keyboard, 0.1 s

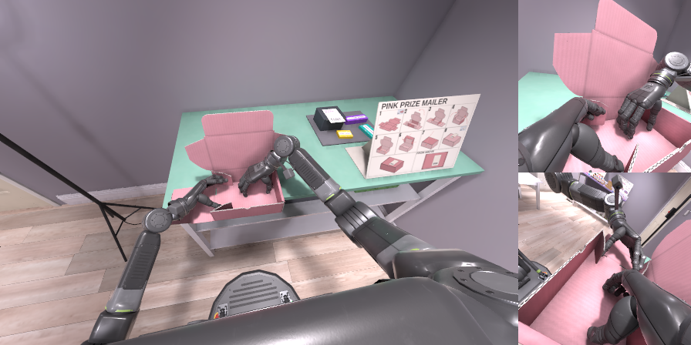R -7 573 355, 1 99 -14, -99 -2 -15, 72, tips 17 3 124, 21 89 126, 5 89 124, -12 91 121, -28 92 108. L -128 546 332, 81 56 18, 4 26 -96, 91, tips 15 5 125, 21 -98 127, 4 -103 125, -13 -100 121, -28 -101 104. Base. Head -10 50. Camera 1390, 0 78 62, 100 -1 0

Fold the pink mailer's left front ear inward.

R> x2 L> a12 s5 x35 thumb 0 -10 -1 index 0 5 1 middle 0 3 0
